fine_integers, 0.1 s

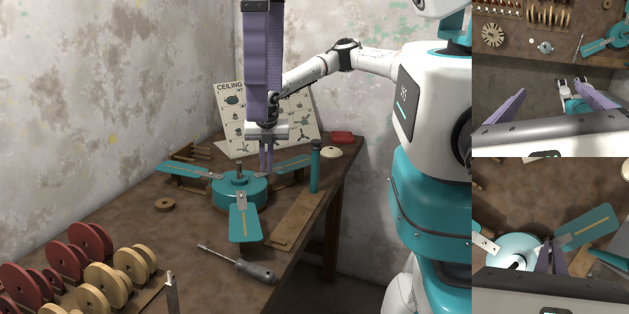R 454 -349 93, 4 -22 -98, -98 -18 0, 9. L 362 252 493, 0 0 -100, 0 -100 0, 128. Base. Camera 289 736 626, 21 -89 -41, -97 -22 -3
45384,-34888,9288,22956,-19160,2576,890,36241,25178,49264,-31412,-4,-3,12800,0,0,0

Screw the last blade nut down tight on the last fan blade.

45161,-34845,9088,17122,-24094,1932,0,36246,25156,49294,-31414,3,2,12800,-10,0,-2
